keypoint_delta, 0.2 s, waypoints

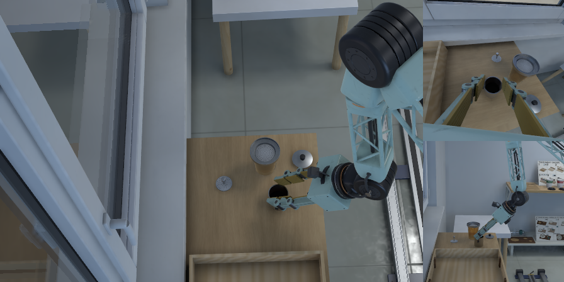R 65 1790 778, -64 73 23, 34 0 94, 54. Camera 1870, -6 88 46, 100 7 0

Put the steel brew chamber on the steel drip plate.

R500484500503500509497500491
